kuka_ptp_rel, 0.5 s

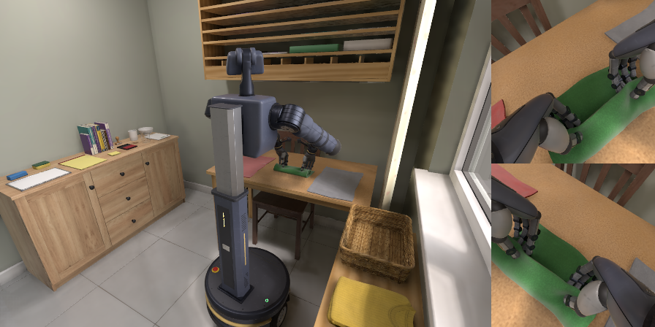R joints 52 24 -70 66 65 -61 28, 562 -86 78, -45 15 -88, 87 27 -40, 13, tips 16 33 125, 21 61 126, 4 62 126, -13 57 123, -30 60 110. L joints 62 24 -91 72 66 -51 58, 552 49 78, -40 -25 -88, -91 7 40, 11, tips 15 -33 125, 21 -58 128, 4 -60 126, -13 -56 122, -30 -60 110. Torso joints 763. Base. Camera -924 -710 788, 74 55 -39, 59 -81 -3

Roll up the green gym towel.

R: PTP_REL {A1 -4.45, A2 4.88, A3 -0.01, A4 10.34, A5 -14.08, A6 11.33, A7 7.81}
R: GRIP(40.3)
R: SET_thumb({thumb_x -0.3, thumb_y -4.0, thumb_z -0.9})
R: SET_index({index_x 0.0, index_y 7.6, index_z -1.4})
R: SET_middle({middle_x 0.0, middle_y 5.0, middle_z -0.5})
R: SET_ring({ring_x 1.1, ring_y 2.3, ring_z -2.7})
R: SET_little({little_x 1.6, little_y 8.7, little_z -1.0})
L: PTP_REL {A1 -2.27, A2 2.72, A3 -1.12, A4 8.57, A5 -23.79, A6 3.44, A7 15.59}
L: GRIP(40.9)
L: SET_thumb({thumb_x 0.3, thumb_y 4.0, thumb_z -0.3})
L: SET_index({index_x -0.1, index_y -7.6, index_z -1.9})
L: SET_middle({middle_x -0.1, middle_y -6.7, middle_z -1.0})
L: SET_ring({ring_x 0.2, ring_y -8.2, ring_z -0.6})
L: SET_little({little_x 1.8, little_y -5.4, little_z -0.9})
